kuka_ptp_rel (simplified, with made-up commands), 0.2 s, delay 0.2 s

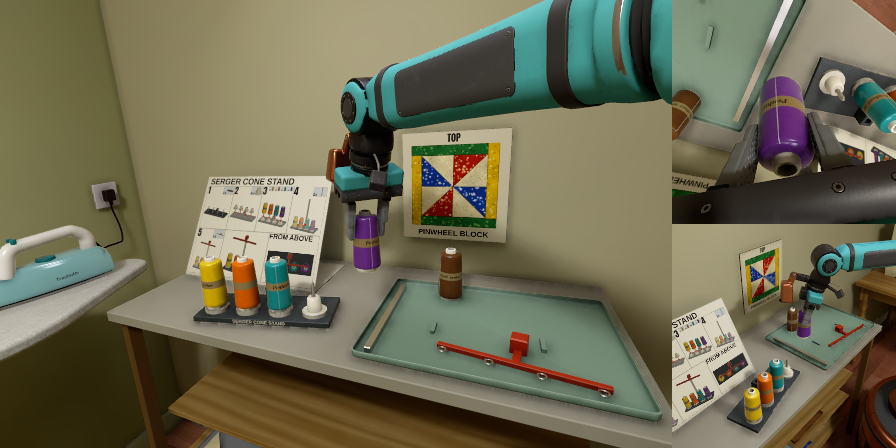R joints -29 -6 98 -2 72 9, 587 280 196, 24 9 -97, -35 94 0, 47. Camera -54 282 379, 96 8 -25, 7 -100 -6

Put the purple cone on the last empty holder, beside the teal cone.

PTP_REL {A1 -2.23, A2 2.20, A3 -1.71, A4 -0.84, A5 -0.63, A6 1.44}
GRIP(37.4)
